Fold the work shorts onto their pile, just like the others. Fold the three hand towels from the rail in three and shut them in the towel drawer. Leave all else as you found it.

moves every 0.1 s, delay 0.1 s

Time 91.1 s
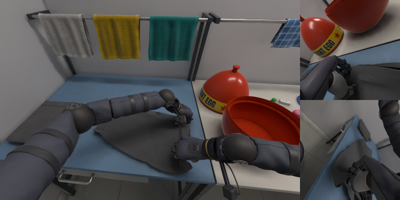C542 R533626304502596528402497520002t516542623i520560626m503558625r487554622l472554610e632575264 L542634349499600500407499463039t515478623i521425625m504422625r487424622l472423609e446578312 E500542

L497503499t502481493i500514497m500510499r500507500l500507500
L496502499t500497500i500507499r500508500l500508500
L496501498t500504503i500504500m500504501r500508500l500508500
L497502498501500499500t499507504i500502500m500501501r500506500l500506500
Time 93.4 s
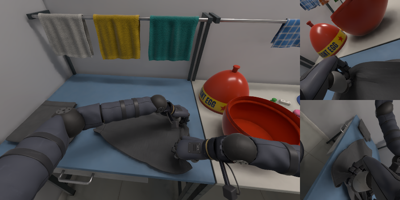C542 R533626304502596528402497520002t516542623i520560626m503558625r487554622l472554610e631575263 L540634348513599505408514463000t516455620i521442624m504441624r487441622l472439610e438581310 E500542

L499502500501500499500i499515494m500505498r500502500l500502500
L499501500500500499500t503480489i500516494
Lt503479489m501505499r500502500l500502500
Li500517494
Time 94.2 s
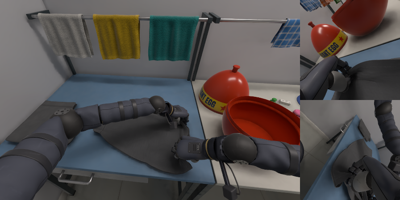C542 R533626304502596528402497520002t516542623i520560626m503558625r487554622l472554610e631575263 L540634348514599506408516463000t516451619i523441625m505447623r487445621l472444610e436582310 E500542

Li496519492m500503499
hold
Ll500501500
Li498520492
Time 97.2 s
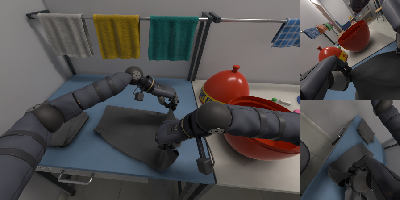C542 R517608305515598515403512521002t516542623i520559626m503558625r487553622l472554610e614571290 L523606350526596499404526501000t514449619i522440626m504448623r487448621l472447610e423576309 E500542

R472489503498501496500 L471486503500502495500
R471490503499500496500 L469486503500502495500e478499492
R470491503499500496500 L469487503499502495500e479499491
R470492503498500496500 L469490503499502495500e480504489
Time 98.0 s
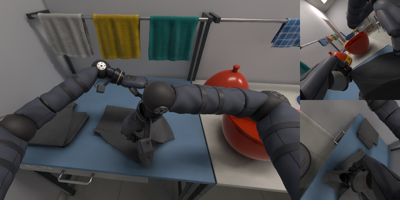C542 R492601308526596508405524520002t516542623i520559626m503557625r487553622l472554610e582565310 L497596353542591498409542506000t514449619i522440626m504448623r487448621l472447610e406578301 E500542

R475503503499501497500 L471504503500500496500
R484503502 L483504501
L495501500
R501499500500500501500 L501500500
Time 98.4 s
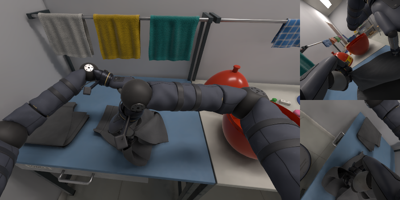C542 R483602309530595507406528520002t516542623i520559626m503557625r487553622l472554610e570564313 L487597354546589497411546506000t514449619i522440626m504448623r487448621l472447610e401580296 E500542

hold
hold
hold
hold
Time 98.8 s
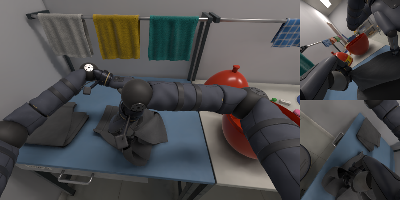C542 R483602309529595507406528520002t516542623i520559626m503557625r487553622l472554610e569564313 L487597354546589497411546506000t514449619i522440626m504448623r487448621l472447610e400580297 E500542

hold
hold
hold
hold
hold
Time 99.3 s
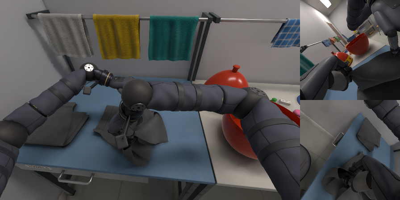C542 R483602309529595507406527520002t516542623i520559626m503557625r487553622l472554610e570564313 L487597354546589497411546506000t514449619i522440626m504448623r487448621l472447610e400580297 E500542

hold
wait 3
R489504501499500498500 L487505501500500498500
R477507502498500497500 L473510503499500497500
R471509502498500497500 L467513504499500496500
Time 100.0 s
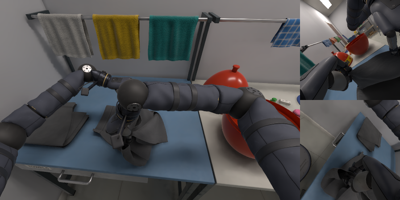C542 R481603309530595506406529520002t516542623i520559626m503557625r487553622l472554610e567564313 L484598354546589497412546506000t514449619i522440626m504448623r487448621l472447610e399581296 E500542

R473511503498501497500m501491496 L468514503500500496500
R477511503498501498500 L473514502500500496500
R479511502498500498500e476500499 L475515502500500497500e493504492
R480513502498500498500e478494499 L476517502500501497500e495503494
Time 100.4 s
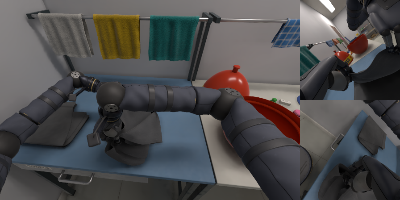C542 R469608310535594502408534520002t516542623i520559626m503557625r487553622l472554610e555565314 L470605356552585496415552506000t514449619i522440626m504448623r487448621l472447610e396585291 E500542

R480515502499501498500m501491496e480490499 L476518503499500496500
R481517502499501498500 L477520503499500496500
R483518502499500498500 L479522502500500497500
R486519502499500499500 L482522501500500498500
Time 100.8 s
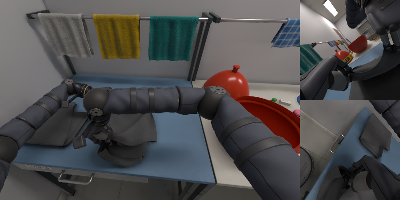C542 R461615311539592499410538520002t516542623i520559626m504557625r487553622l472554610e545563313 L460613357557582496418557506000t514449619i522440626m504448623r487448621l472447610e394588288 E500542

R487518502499501499500 L484521501500500498500
R489517501499501499500 L487519501500500498500
R491515500499500499500 L489517501500500498500
R494512500499500499500e492511496 L492513501
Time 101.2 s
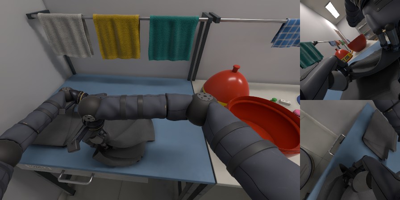C542 R455623312540591497411540520002t516542623i520559626m504557625r487553622l472554610e538567311 L453622357560580496420560505000t514449619i522440626m504448623r487448621l472447610e396591287 E500542

R496509500 L494510501500500499500
R498505501 L497506500
hold
hold
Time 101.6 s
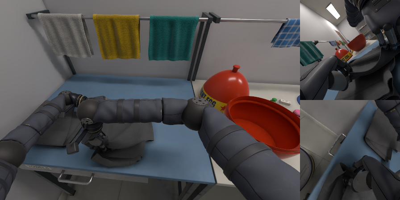C542 R454626312541591497411541519002t516542623i520559626m504557625r487553622l472554610e535571310 L451626358561579496421562505000t514449619i522440626m504448623r487448621l472447610e397593288 E500542

hold
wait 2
R500500500500500501500t502524489i500483494m501493497 L500500500t504483491i498520493m500504499l501499500
R500501500500500503500t501520492i500485495m501494498 Lt502495498i499513496m500499500r500497500l500496500
R501502499500500504500t501514494i500488496m500496498r500500499l500501500 L500501500500500501500t501510504i499505499m500495502r500494500l500495500
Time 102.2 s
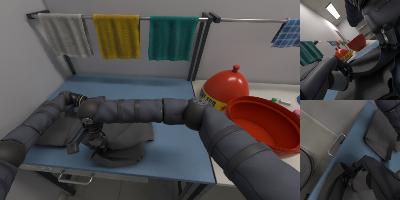C542 R453626312541591497411540519002t516541623i521559626m504557625r487553622l472554610e535571310 L451626358561579496421561505000t514449619i522440626m504448623r487448621l472447610e397593288 E500542

R501502500500500505500t499502498i499496498m500500499r500505500l500506500 Lt501516504i499500499m500492502r500492500l501494499
R501502500500501506500t498492501i499502500m500504500r501508499l500507500 L500501500500500502500t501521505i498498499m500491502r500492500l500494500
R501503500500501507500t498492501m500503500l500507500 L500502500t501517503i499498499m500495501r500496500l500495500
R501503500500500508500t498488501i500506500m500507500r500508500l500507500 L499502500500500502500t500509501i500495500m500495500r500495500l500493500
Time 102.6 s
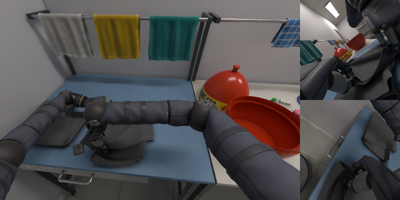C542 R453628312534594497408533520005t516539623i521559625m504559625r487557622l472559610e540573311 L451627358560580496420560505007t515463624i521441625m504441625r487441621l473440609e397592288 E500542

R500502500500500508500t499494500i500504499m500503500r500504500 L499501500500500502500t500502500l500495500
R500502500501501508500t500494500i500505499m500505500r500506500l501506500 L499500500500500502500t500502499i500495500m500495500r500495500l500494500
R500502500501501508500 L499500499500501502500i500496500r500496500
R499502500500500508500t500497500i500504500m500504500r500504500l500505500 L499500500500500502500t500503499i500496500m500496500r500496500l500496500
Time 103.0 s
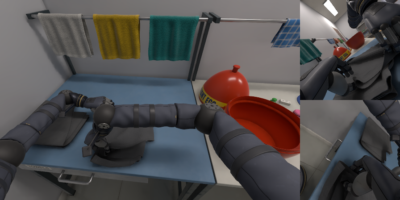C542 R453629312520598497404520521022t515528624i521565625m504565625r488565621l472567610e546577311 L450627358557582496418557505022t515472624i521435625m504435625r487435621l472432609e397592288 E500542

R498501500500500508500t500497500m500503500r500503500 L498500500500500503500t500503500i500497500m500497500r500497500l500497500
R493501501501500508500 L495500500500500503500
R488500501502500508500t500498500i500502500m500502500r500502500l500502500 L493499501501500503500i500498500m500498500r500498500l500498500
R483501501502500508500 L490499501501500503500t500501500
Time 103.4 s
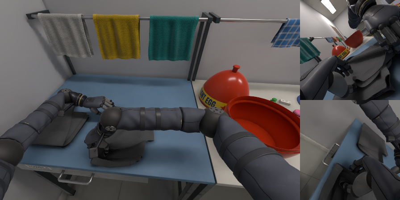C542 R451629312510600498403510521028t515525624i521568625m504568625r488569621l472571610e550581310 L449628358554584496416554506028t515475624i521432625m504432625r487431621l472429609e396591288 E500542

R480500501502500508500t500498500i500502500m500502500r500501500l500502500 L488499501500500503500t500501500i500498500m500498500r500498500
R480500502502500508500r500501500 L487499501500500503500r500499500l500499500
R482501502502500508500i500502500m500502500r500502500l500502500 L487499501500500503500t500502500m500498500r500498500l500498500
R485501502501500508500m500501500 L487498501500500503500m500499500r500499500
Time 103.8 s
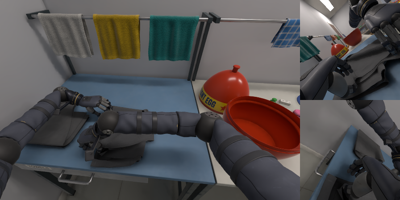C542 R441630313496600501402496521032t515523624i521570625m504570625r488570621l472573610e548584309 L443627359550587496414550506031t515476624i521430625m504430625r487429621l472428609e395589288 E500542

R489499501501500507500t500498500i500502500m500502500r500502500l500502500 L488497502500500503500t500503500i500498500m500498500r500498500l500498500e497491502
R495496500502500505500 L489495501500499504500
R499492499501500504500t500496500i500503500m500503500r500503500l500503500 L490492500500498505500t500504500i500496500m500497500r500497500l500497500
R500485499e504492504 L492486500501498506500
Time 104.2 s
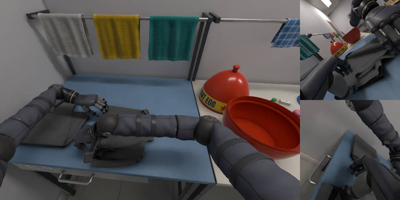C542 R437629314487599503403487521036t514522624i521572625m504572625r488573621l472575610e547587307 L438626359545589497411545505036t515479624i521428625m504428625r487427621l472426609e394586288 E500542

R500478499500500502500t501496500i500503500m500503500r500503500l500503500e502482507 L492481500501498506500t500503500i500497500m500497500r500497500l500496500
R500475499r500502500e502480507 L493479500500498505500
R501476499501500501500i500502500m500502500r500502500l500502500e502479507 L494480500500498505500t500502500i500498500m500498500r500498500
R500480499t500499500e501482506 L496484500500499504500r500498500l500499500
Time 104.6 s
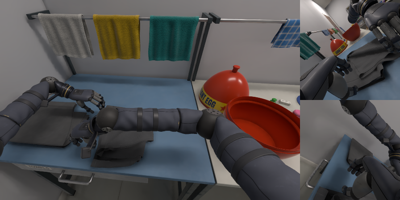C542 R437620313484599503403484521043t515518624i521575625m504575625r488576621l472578610e548582310 L434618359537593499407537502042t515482624i521425625m504425625r487424622l472422609e389582287 E500542

R500485499500500501500m500501500r500501500 L496487500500499502500m500499500
R500492499 L498493500500500501500
hold
hold
